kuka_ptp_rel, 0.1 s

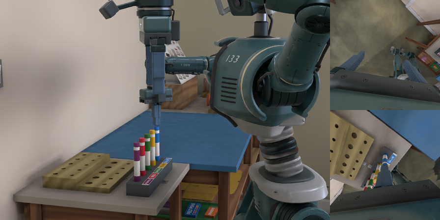R joints 111 107 -110 128 -94 94 -90, 269 -434 178, 0 1 -100, -92 -39 0, 0. L joints -3 124 22 98 127 -101 19, 358 402 436, 0 0 -100, 0 -100 0, 110. Torso joints 428. Base. Camera 451 1312 563, -12 -97 -19, -99 12 -1

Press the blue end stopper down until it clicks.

R: PTP_REL {A1 0.01, A2 0.04, A3 0.04, A4 0.13, A5 -0.01, A6 0.05, A7 0.09}
L: PTP_REL {A1 0.14, A2 -0.14, A3 -0.08, A4 0.05, A5 -0.08, A6 -0.05, A7 -0.02}
